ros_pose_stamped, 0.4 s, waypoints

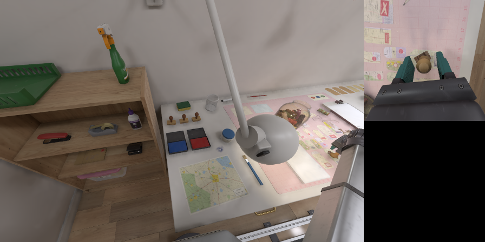R 831 386 53, 52 4 -85, 20 -98 7, 52. Base. Camera -31 247 618, 12 65 -75, 98 -19 0
pose: {position: {x: 0.8307, y: 0.3859, z: 0.0531}, orientation: {x: 0.957, y: 0.108, z: 0.271, w: 0.008}}
gripper: {position: 0.0516}
base: {forward: 0.0000, left: 0.0000, turn_left: 0.000}

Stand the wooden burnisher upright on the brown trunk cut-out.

pose: {position: {x: 0.8308, y: 0.3859, z: 0.0561}, orientation: {x: 0.956, y: 0.108, z: 0.271, w: 0.007}}
gripper: {position: 0.0604}
base: {forward: 0.0002, left: 0.0000, turn_left: 0.000}
